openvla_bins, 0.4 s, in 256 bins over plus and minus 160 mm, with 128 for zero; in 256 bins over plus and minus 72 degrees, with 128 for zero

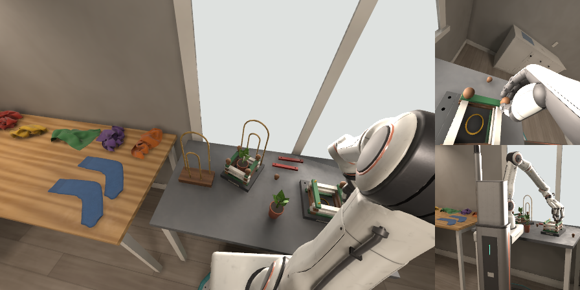R 531 238 680, 1 71 70, 85 37 -38, 15, tips 21 48 176, 34 82 178, 9 87 177, -14 57 89, -30 56 80. Base. Camera 792, 0 -71 -70

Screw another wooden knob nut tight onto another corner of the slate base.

130 128 128 128 178 177 1 128 128 128 128 129 128 128 128 128 128 129 125 128 129 126 128 128 128
